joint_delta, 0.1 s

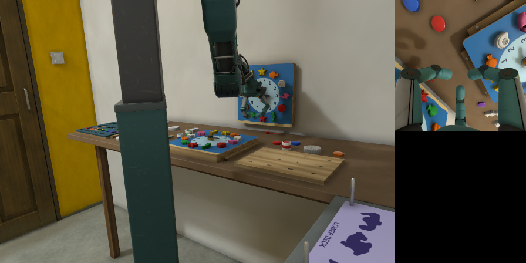R joints -72 31 81 -42 -106 -106, 293 418 99, 0 0 -100, -96 29 0, 33, tips 0 -26 136, 21 12 137, -21 12 137. Torso joints 702. Base. Camera -71 -733 325, 11 97 -22, 99 -13 -6

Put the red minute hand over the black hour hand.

R500500500500500500495t500499501i497498498m503498498 B500500500
